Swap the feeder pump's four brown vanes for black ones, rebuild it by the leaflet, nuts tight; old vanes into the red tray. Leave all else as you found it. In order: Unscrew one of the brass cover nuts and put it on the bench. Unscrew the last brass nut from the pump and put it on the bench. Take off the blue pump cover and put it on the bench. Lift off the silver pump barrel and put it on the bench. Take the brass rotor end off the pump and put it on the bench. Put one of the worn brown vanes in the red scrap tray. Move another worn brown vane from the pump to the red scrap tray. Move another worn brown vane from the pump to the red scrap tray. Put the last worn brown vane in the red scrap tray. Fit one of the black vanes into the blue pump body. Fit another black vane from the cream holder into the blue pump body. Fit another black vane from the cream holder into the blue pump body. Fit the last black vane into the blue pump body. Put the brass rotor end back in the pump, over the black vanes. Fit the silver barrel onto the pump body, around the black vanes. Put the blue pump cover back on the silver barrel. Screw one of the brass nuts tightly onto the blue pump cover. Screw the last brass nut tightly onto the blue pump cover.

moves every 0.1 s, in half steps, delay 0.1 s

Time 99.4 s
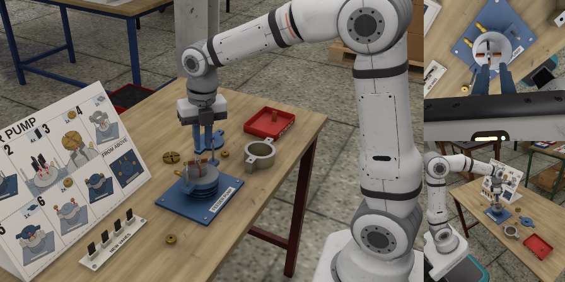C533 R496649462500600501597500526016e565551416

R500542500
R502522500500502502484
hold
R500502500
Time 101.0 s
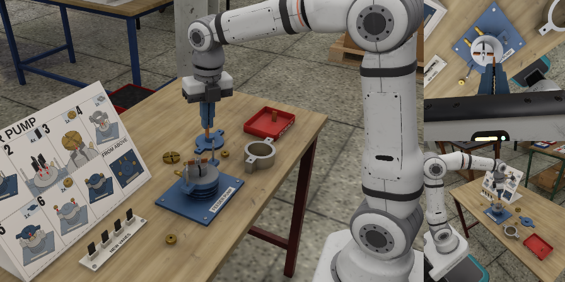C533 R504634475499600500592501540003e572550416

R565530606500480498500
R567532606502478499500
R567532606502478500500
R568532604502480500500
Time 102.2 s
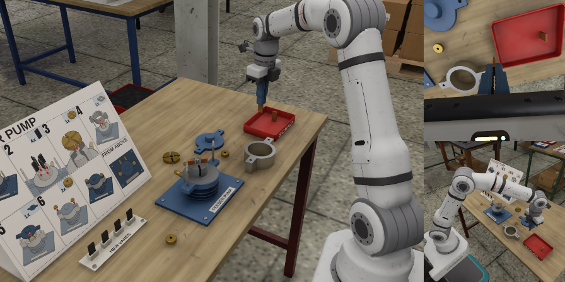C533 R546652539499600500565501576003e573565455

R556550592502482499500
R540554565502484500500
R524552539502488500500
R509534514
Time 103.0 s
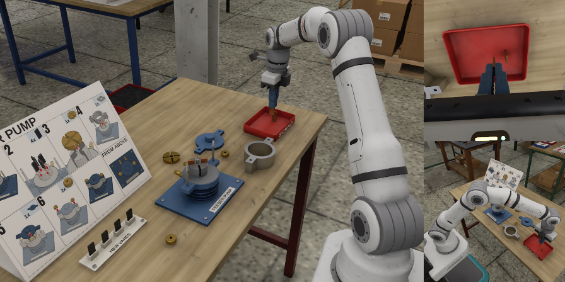C533 R555664554500600501556499583003e574575468

R500538500
R500548500
R500542498
R500530498
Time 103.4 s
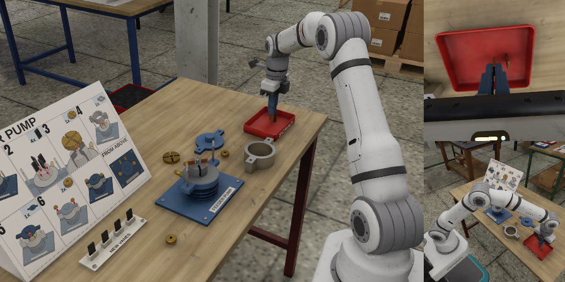C533 R555672554500600501556500583003e574577470

R500516500
hold
R500506500498500500510
hold
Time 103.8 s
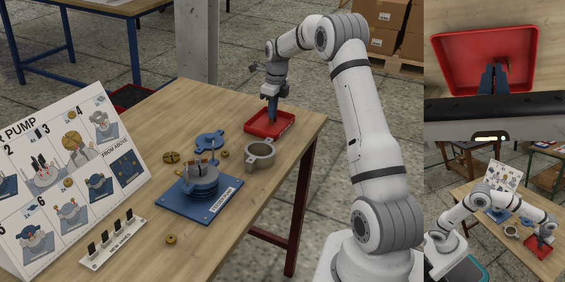C533 R555674553500600500556500583003e574578471

hold
hold
hold
hold
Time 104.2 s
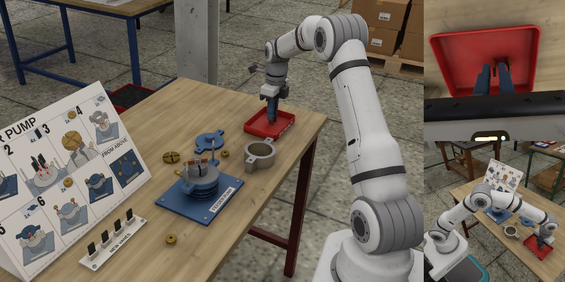C533 R555675553500600500556500583013e574578471

hold
R499472498502496500500
R494446490502492500503
R478432464500486500500
R460436435498480500500
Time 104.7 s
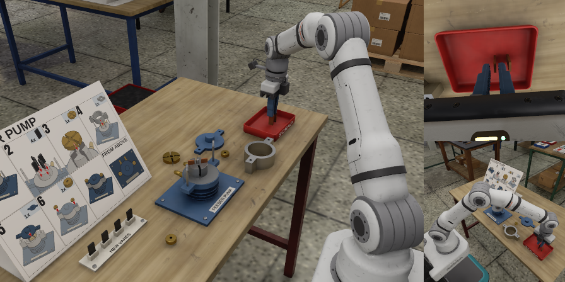C533 R554668552500600501553499585015e574574466

R443448412500476500500
R437458401500476500500
R436468398500476500500
R434470398500476500500
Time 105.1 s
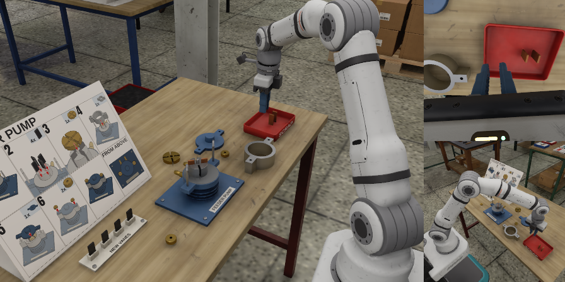C533 R543658534500600501538499592016e571563451

R434470396498474500500
R434470396498474500500
R434470398498474500500
R434470396500476500500
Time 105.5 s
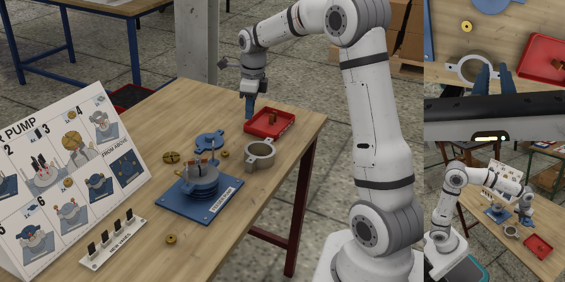C533 R529652513500600501521499598016e569556436

R434470396500476502500
R434470396498474501500
R434470398498474500500
R434472398498474500500
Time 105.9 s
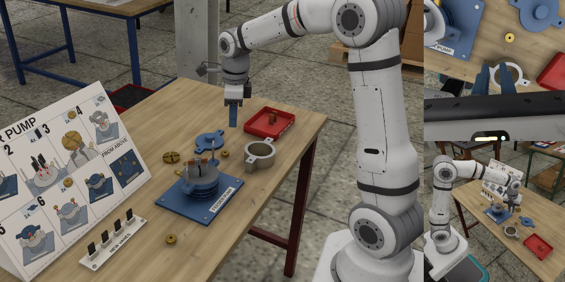C533 R515646492500600501503499600016e570552424

R432480396500474502500
R435496400498476501500
R451532422498478500500
R468566451498480500500
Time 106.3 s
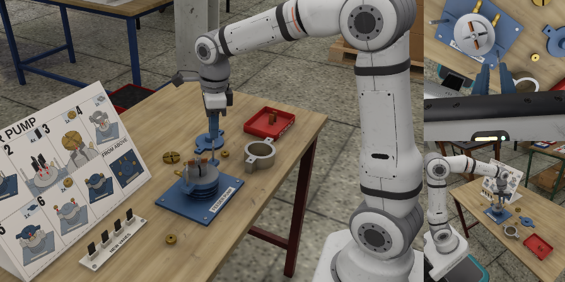C533 R502643471500600501485499599016e569551417

R485574478500484500500
R496556493
R500534498
R500516500498500501484
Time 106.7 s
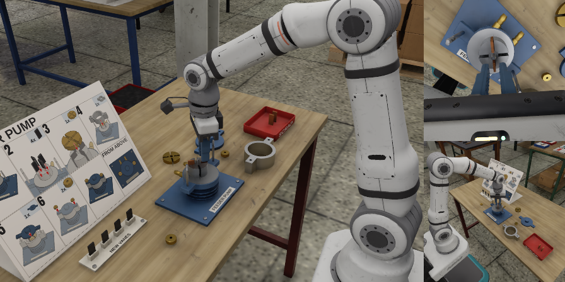C533 R499656467501600501476499597016e564552419

R500506500
R500502502500500500500
R500500500
hold
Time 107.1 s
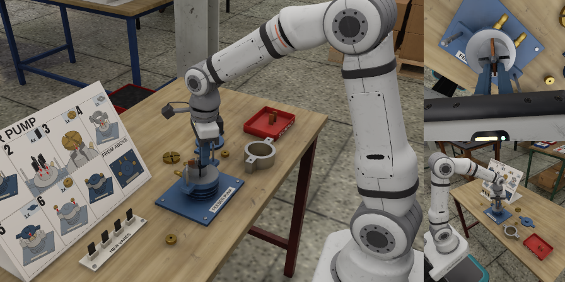C533 R499658467500600501476499597003e564552419

hold
hold
hold
R500476500
R500450500
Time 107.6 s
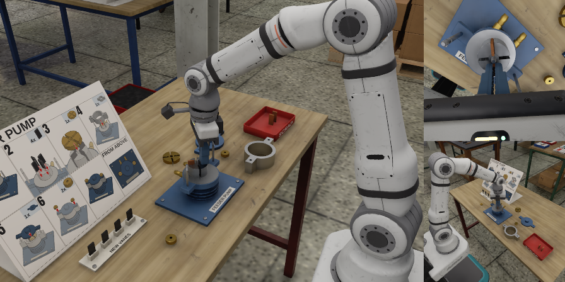C533 R499658467500600501476499597003e564552419

R500426500500506500500
R503418505500512500500
R516418528500518500500
R534432555500524500500
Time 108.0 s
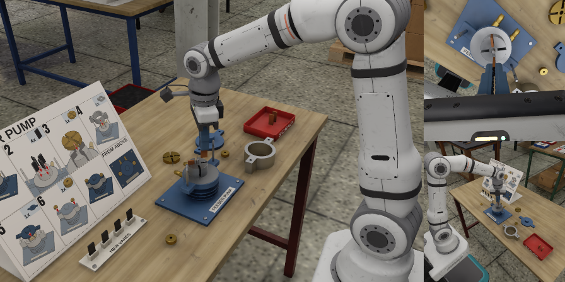C533 R499642467500600501482499598003e570550416

R552468582500526500500
R561504597500526500500
R564526604500526500500
R566530604500526500500
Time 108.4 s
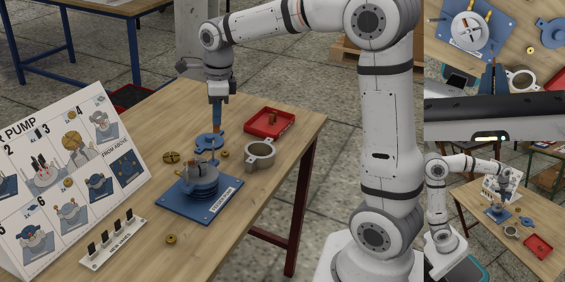C533 R510637484500600500500500600003e571551421

R566530604500526498500
R566532604502526499500
R565532606502526499500
R566532604502524500500
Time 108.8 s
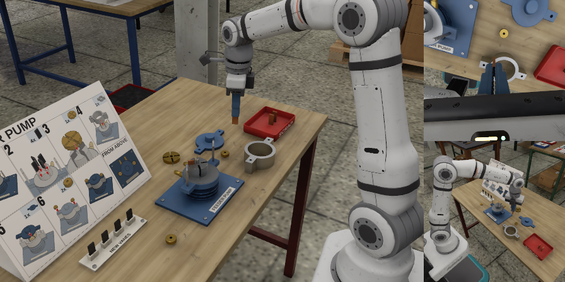C533 R524644505500600500518500598003e570555433

R566532604502524500500
R566532604502526500500
R566532604500526498500
R564534602500526498500
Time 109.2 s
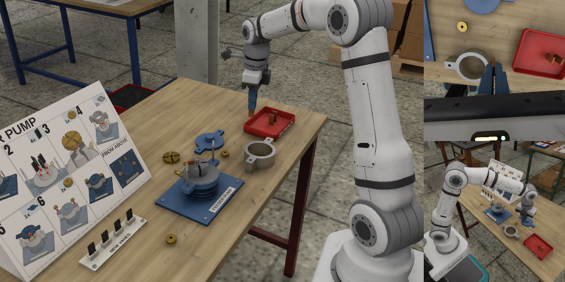C533 R538650527499600500536500593003e571561448

R561542597500526498500
R555548589502524500500
R540552565502520500500
R522550536502514500500
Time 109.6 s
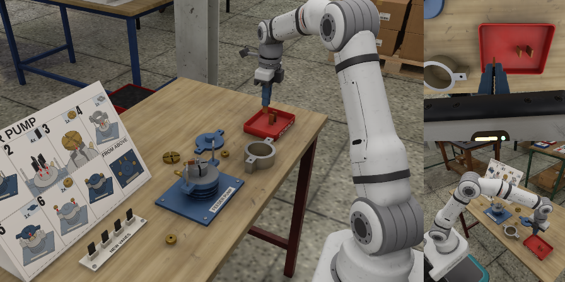C533 R550658546500600500552500586003e573570462

R509532513
hold
R500500500
R498500500500502500500
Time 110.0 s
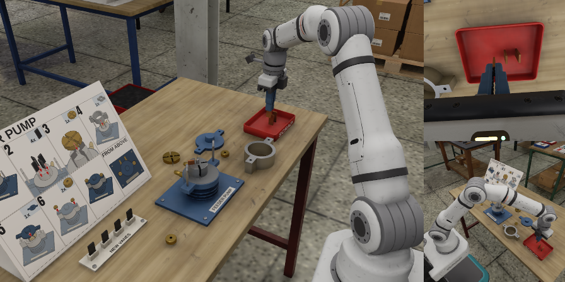C533 R552664549500600501555500583003e573572464

hold
R500500500
R500502500
R500518500
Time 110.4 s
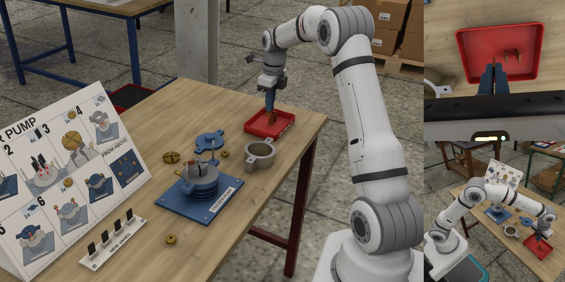C533 R552664549500600501556500583003e573572465

R500538500
R500546500
R500542498
R500528498
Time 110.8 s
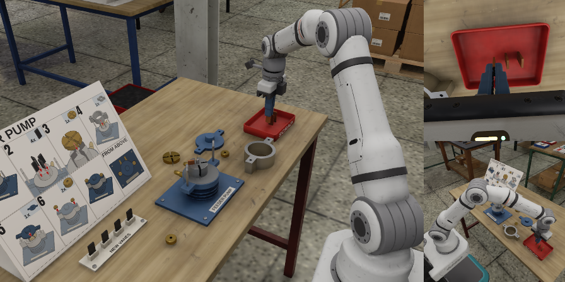C533 R552671549500600500556500583003e573574467

R500516500
hold
R502502500500500500510
hold
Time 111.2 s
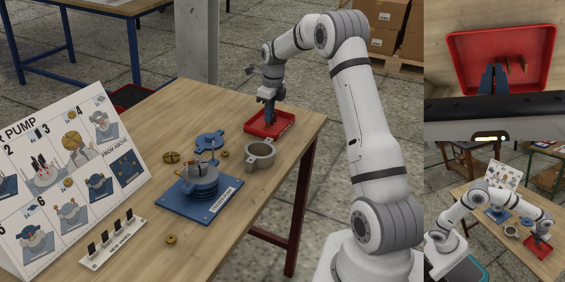C533 R552674549500600500556500583003e572575468

hold
hold
hold
hold
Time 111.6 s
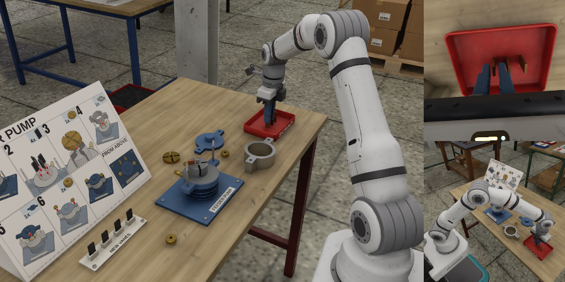C533 R552674549500600500556500583013e573575468

R497472497500496500500
R492446490500492500503
R473430465500486500500
R454434436500480500500
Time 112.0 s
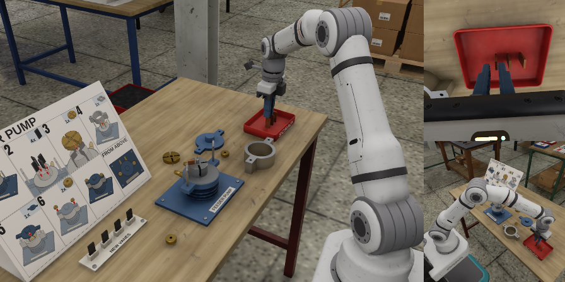C533 R550666546500600500552500586016e572571463

R436444413500476498500
R431458401500476498500
R428466398498476500500
R428468398498474501500
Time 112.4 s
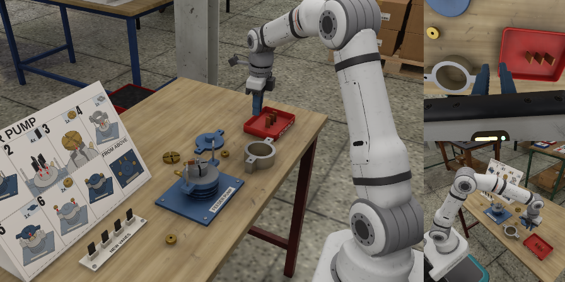C533 R536656527501600501536499593016e569561448

R428466398500474502500
R428466398500476500500
R428466398498476500500
R428468398498474500500
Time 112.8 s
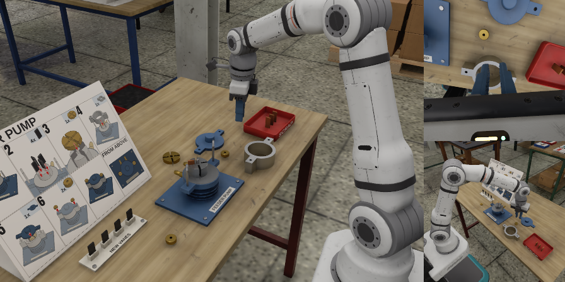C533 R521649506500600501519499598016e568555434

R428468398498474500500
R428468398498476500500
R425466400498476501500
R428470398498474501500
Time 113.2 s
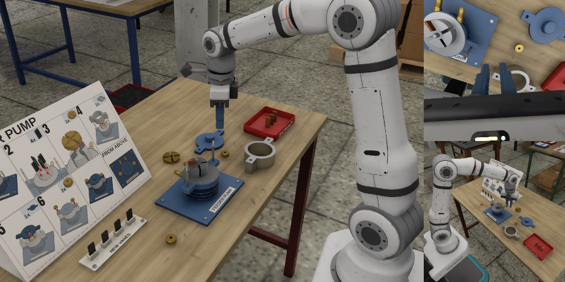C533 R506643485501600501501499600016e567552423

R428482398500474500500
R430502403500476500500
R447542428498476500500
R470576460498478501500
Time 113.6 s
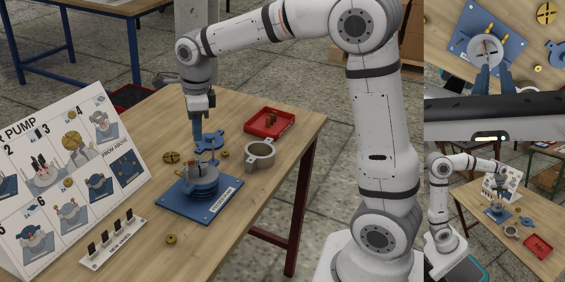C533 R492643466501600501483499599016e564552418

R489582485498486501500
R497564495500492502500
R500536500
R500518500500498500484
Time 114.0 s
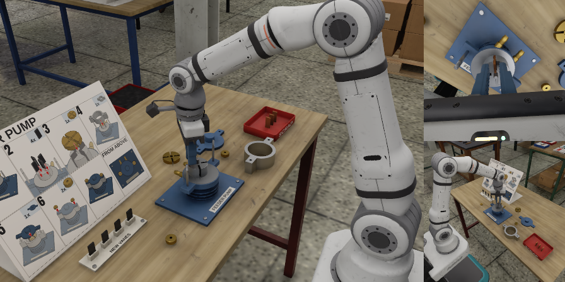C533 R491657464500600501476499597016e559554420

R500506500
R500502500
hold
hold
